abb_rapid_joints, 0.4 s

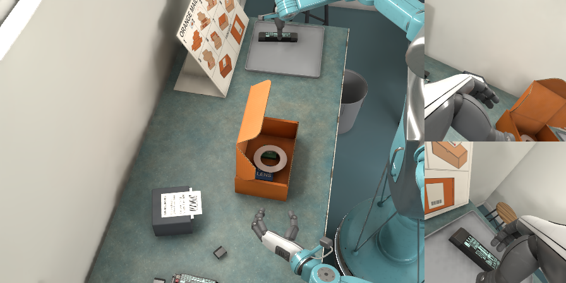R joints 100 55 -93 84 54 -98 109, 580 -466 867, -1 0 -100, 15 -99 0, 51, tips 15 14 125, 21 80 125, 4 79 125. L joints -31 69 36 112 146 -35 3, 465 343 963, 16 -95 -26, -99 -17 0, 58, tips 15 -10 124, 22 -84 126, 5 -84 125. Torso joints 206. Base. Camera 429 959 2114, 18 -57 -80, -97 -24 -5
T_ROB_R: MoveAbsJ [99.7,55.3,-93.1,83.7,54.4,-97.5,109.4], vmax, fine, tool0;
T_ROB_R: g_MoveTo 50.7;
T_ROB_R: Set_thumb [15.2,13.8,124.7];
T_ROB_R: Set_index [21.2,79.5,125.3];
T_ROB_R: Set_middle [4.2,79.5,125.5];
T_ROB_L: MoveAbsJ [-30.7,68.7,36.3,111.7,145.6,-35.1,3.2], vmax, fine, tool0;
T_ROB_L: g_MoveTo 58.1;
T_ROB_L: Set_thumb [15.1,-10.4,124.3];
T_ROB_L: Set_index [21.6,-83.7,125.8];
T_ROB_L: Set_middle [4.6,-83.5,125.3];
Set_torso [205.9];
Set_base [0.0,0.0,0.0];

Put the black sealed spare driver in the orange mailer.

T_ROB_R: MoveAbsJ [99.6,55.8,-94.4,80.4,53.9,-93.6,106.9], vmax, fine, tool0;
T_ROB_R: g_MoveTo 50.6;
T_ROB_R: Set_thumb [15.4,14.0,124.7];
T_ROB_R: Set_index [21.1,79.7,125.3];
T_ROB_R: Set_middle [4.2,79.3,125.5];
T_ROB_L: MoveAbsJ [-30.5,68.7,36.1,111.6,145.7,-35.1,3.0], vmax, fine, tool0;
T_ROB_L: Set_thumb [15.2,-10.1,124.3];
T_ROB_L: Set_index [21.6,-83.8,125.8];
Set_base [-0.1,0.0,0.0];
